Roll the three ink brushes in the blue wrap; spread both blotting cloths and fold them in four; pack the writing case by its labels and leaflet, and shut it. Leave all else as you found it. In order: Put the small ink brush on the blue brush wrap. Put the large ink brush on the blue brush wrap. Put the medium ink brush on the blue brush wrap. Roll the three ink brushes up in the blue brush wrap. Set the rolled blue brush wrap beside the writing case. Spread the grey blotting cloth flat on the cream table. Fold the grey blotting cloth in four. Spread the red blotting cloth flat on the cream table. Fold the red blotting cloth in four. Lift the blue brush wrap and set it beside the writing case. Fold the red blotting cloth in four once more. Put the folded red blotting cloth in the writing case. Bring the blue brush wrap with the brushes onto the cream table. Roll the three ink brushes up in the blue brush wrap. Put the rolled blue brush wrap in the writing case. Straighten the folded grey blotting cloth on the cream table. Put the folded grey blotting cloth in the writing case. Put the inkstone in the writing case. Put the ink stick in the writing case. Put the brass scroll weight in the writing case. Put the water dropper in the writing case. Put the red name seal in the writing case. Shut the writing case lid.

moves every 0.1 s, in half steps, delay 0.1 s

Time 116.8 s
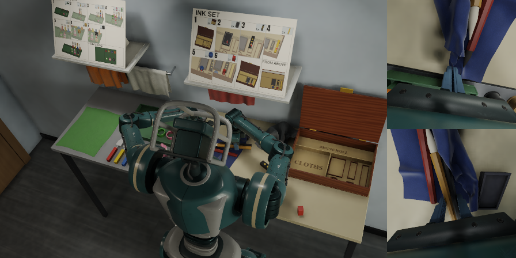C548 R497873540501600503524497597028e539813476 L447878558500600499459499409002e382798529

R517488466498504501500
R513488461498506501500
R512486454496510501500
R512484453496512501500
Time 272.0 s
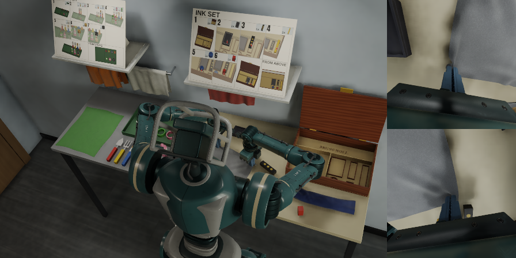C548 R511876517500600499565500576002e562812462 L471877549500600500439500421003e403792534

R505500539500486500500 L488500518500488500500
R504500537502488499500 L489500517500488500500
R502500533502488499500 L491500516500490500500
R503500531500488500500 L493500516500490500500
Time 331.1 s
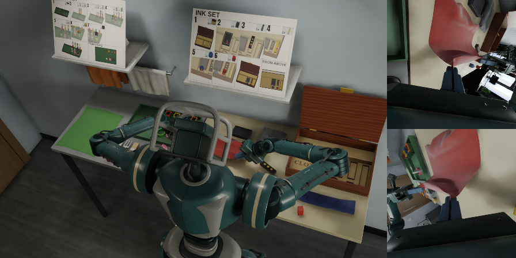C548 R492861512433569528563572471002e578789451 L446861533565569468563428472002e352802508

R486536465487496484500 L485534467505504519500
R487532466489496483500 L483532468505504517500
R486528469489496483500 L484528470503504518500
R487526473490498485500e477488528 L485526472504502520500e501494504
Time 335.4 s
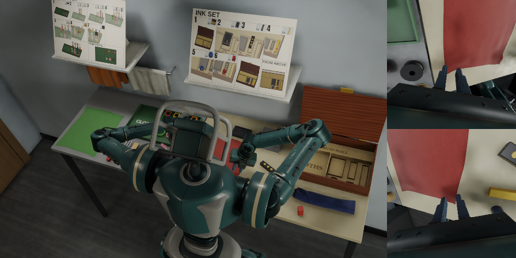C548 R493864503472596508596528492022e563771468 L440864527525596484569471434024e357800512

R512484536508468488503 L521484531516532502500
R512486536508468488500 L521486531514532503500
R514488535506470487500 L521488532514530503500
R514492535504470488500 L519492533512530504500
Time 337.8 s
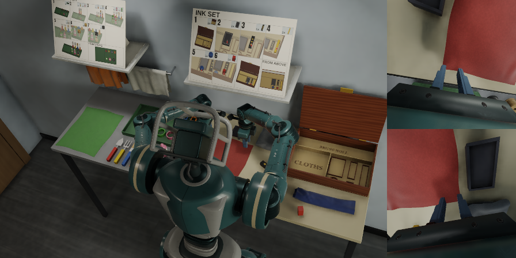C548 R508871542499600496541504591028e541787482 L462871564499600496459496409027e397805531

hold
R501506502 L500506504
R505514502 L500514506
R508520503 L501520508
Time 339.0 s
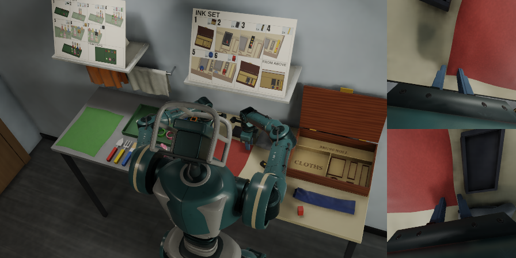C548 R511878543499600496541504591028e539793482 L463879567499600496460496408027e401808530

hold
R501506497500500500494 L500502500500498500495
R501504497500500500489 L499502498500498500489
R500504496 L499502496
R498504494500500500490 L498502494500500500494
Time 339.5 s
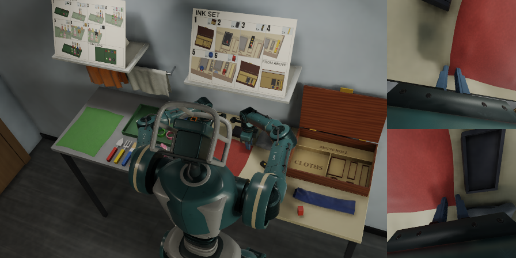C548 R511878543499600497541503591018e540792482 L462879567499600496461496408017e400808530

R497504493 L498502494
R497506493500500500494 L498502494501500502494
R497506493498500501494 L499502496500500500494
R497506493 L497502497
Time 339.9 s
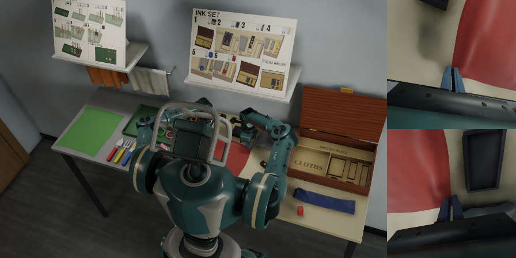C548 R510878542499600497541503591007e540792482 L462878565499600497461496408004e399808530

R497506493 L497502497
R497506493 L496502495
hold
hold
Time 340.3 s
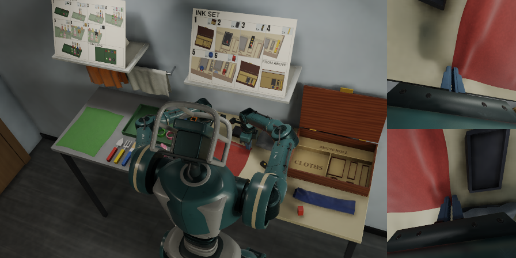C548 R510878542498600497541504591006e541792482 L462878565499600496461496408004e398808530

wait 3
R500500496
R501494497502500499503 L500500500
R502490499 L500498500
R503488501503500497507
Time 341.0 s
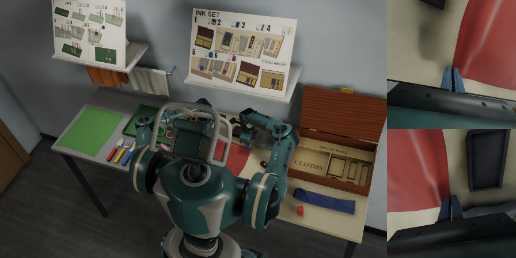C548 R510877541499600498541503591008e542791481 L462878565499600496461496408004e398808530

R500490500
R499494498502500499508 L501498502
hold
R497498499502500499505
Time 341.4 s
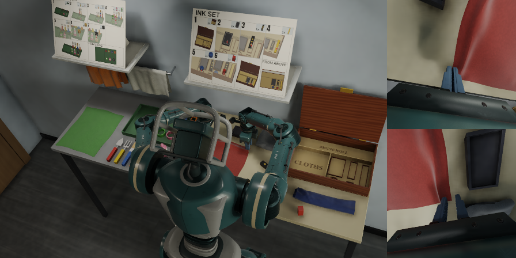C548 R510875541500600499541501591024e543789481 L462878565499600496461496408002e398808530

R497498499 L500500500500500500495
hold
hold
hold
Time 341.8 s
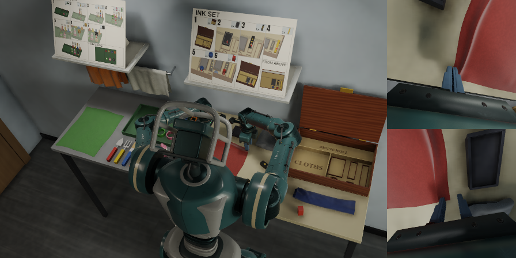C548 R510875541500600500541500591029e543789481 L462878565499600496461496408001e398808530

R499500498
hold
R500500500
hold
hold
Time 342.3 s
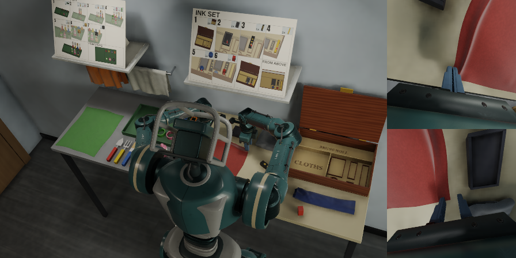C548 R510875541500600500541500591029e543789481 L462878565499600496461496408001e398808530

hold
R499496503
R500492506500500500497e494490502
R502488510
R500486511
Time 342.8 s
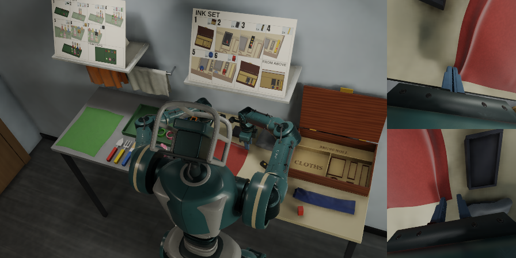C548 R510874542500600500541500591026e542787482 L462878565499600496461496408001e398808530

R499488509
R501490508
hold
R501498502
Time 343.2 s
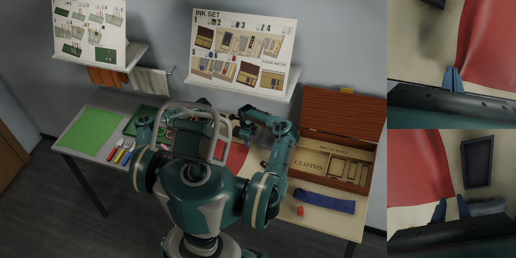C548 R510872544500600500541500591026e541787482 L462878565499600496461496408001e398808530

hold
hold
R497504497
R492508497
R490514495
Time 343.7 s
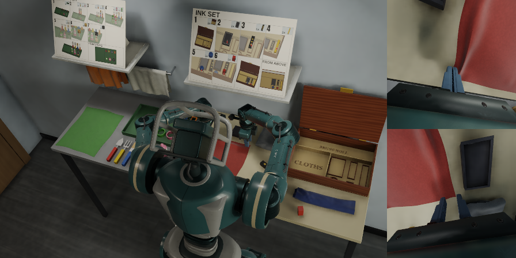C548 R509872543500600500541500591026e541787482 L462878565499600496461496408001e398808530

R490514495
R492514497
R493514498
R496516500
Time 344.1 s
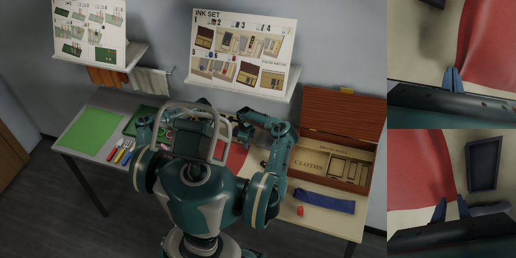C548 R507875543500600500541500591026e540789482 L462878565499600496461496408001e398808530

R497516499
R500514500
R500512500
hold
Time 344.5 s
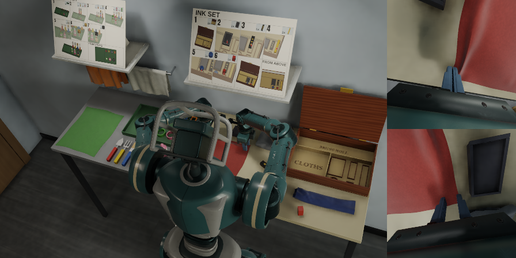C548 R507878542500600500541500591025e539791482 L462878565499600496461496408001e398808530

hold
L500500500
hold
R500504500500500500493
hold
R503504501500500500492
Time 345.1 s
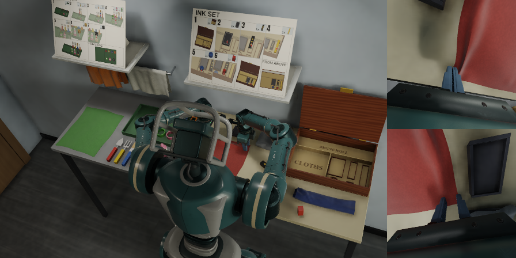C548 R507878543500600500541500591019e539791483 L462878565499600496461496408001e398808530

hold
R503504501500500500494
R503504501500500500494
R503504501500500500495
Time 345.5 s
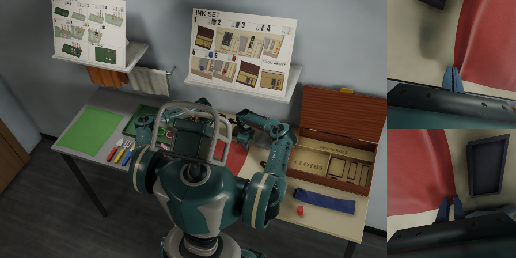C548 R507878543500600500541500591010e539791482 L462878565499600496461496408001e398808530

R503504503498500501495
hold
R503504501500500500500
hold
